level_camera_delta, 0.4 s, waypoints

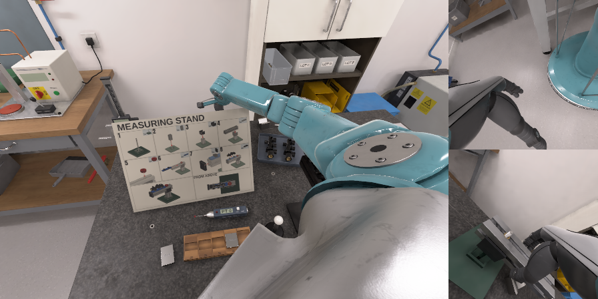R -13 502 691, 10 99 2, -15 0 99, 47, tips 14 20 125, 21 82 125, 4 83 125. L -198 895 -341, 35 88 -32, 66 -47 -59, 96, tips 15 12 123, 21 -106 124, 4 -106 125. Base. Head -48 45. Camera 1477, 0 71 71, 100 0 0

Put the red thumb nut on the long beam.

R501490500500500500506t501493500i500499500m500498500 L500500500 B500500500 E499501
